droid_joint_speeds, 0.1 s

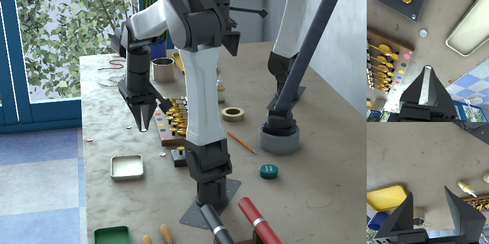R joints -8 -12 116 74 87 -42, 251 -348 115, 5 5 -100, -56 83 1, 75. L joints 34 6 112 51 89 -6, 308 133 59, 16 -13 -98, 65 76 1, 14. Camera -344 1312 705, 38 -82 -43, -91 -41 -3

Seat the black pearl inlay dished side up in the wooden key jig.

[0.00, 0.00, 0.00, 0.00, 0.00, 0.00, 0.01, 0.42, 0.45, -0.62, 0.58, 0.04, 0.12, 0.83]
